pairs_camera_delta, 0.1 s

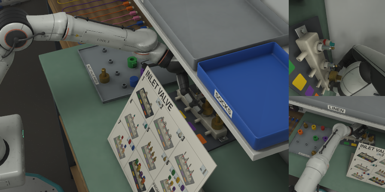R 206 31 1522, 36 93 -9, 90 -32 30, 17, tips 22 40 176, 22 93 178, 9 64 89, -14 61 79, -31 60 72. Base. Camera 1130, -3 -74 -68

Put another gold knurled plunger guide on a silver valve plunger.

position x=+0 y=+5 z=+6 rotation rx=+0.0 ry=+0.3 rz=+0.4 grip=-15 thumb thumb_x=+2 thumb_y=+17 thumb_z=-4 index index_x=+2 index_y=-17 index_z=-4 middle middle_x=+0 middle_y=+0 middle_z=+0 ring ring_x=-1 ring_y=+0 ring_z=+0 little little_x=+1 little_y=+0 little_z=+0 | base forward=+0 left=+0 turn_left=+0.0
